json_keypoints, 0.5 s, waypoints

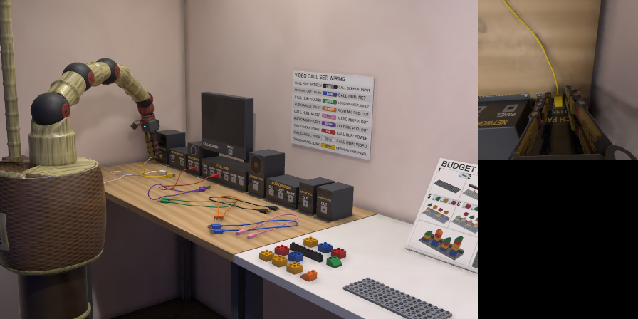R 770 448 853, 20 -1 -98, 10 100 1, 32. Base. Camera -859 -1937 1451, 66 72 -21, 74 -68 0
{"arm": {"points": [746.8, 449.1, 970.9, 767.8, 421.8, 853.1, 773.0, 473.5, 853.5]}, "base": [0.0, 0.0, 0.000]}

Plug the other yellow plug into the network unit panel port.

{"arm": {"points": [728.6, 438.9, 1027.6, 749.4, 411.7, 909.7, 754.1, 463.4, 910.0]}, "base": [0.3, 0.8, 0.000]}
